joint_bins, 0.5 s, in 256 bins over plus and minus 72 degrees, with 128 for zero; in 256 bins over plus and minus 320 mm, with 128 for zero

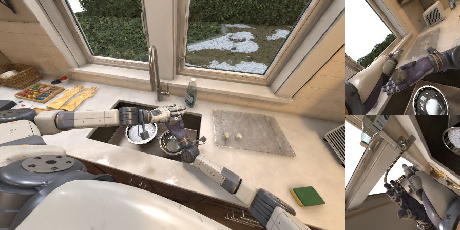R joints 34 9 -79 83 -113 -38 -35, 498 170 1129, 30 36 88, 56 68 -47, 29, tips 56 104 74, 27 143 97, 4 153 102, -18 145 98, -40 123 85. L joints 36 75 -60 132 31 -25 40, 458 179 1071, 32 -26 -91, -71 57 -41, 28, tips 56 -104 74, 26 -141 100, 4 -153 102, -17 -141 102, -40 -123 86. Torso joints 838. Base. Head 22 48. Camera 121 31 1548, 62 25 -74, 38 -93 0

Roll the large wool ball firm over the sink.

128 128 128 128 128 128 128 77 128 128 128 128 128 128 128 128 128 128 128 128 128 128 128 69 117 168 120 53 151 174 75 128 128 128 128 128 128 128 128 128 128 128 128 128 127 127 128 128 128 128 128 128
